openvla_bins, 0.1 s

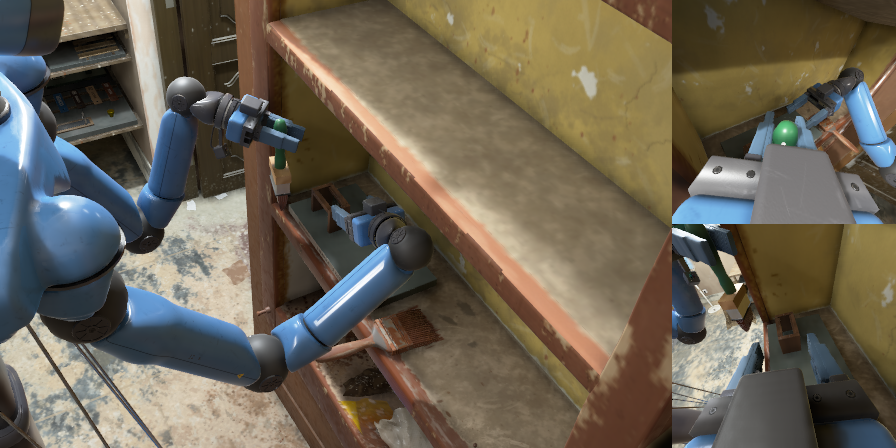R 36 -29 1395, -40 -31 86, 91 -26 33, 64. L -79 -164 1387, 93 36 0, -25 66 -71, 29. Base. Camera 2235, 4 -73 -68

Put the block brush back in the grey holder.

128 128 128 128 128 128 174 145 122 124 128 120 122 1 128 128 128
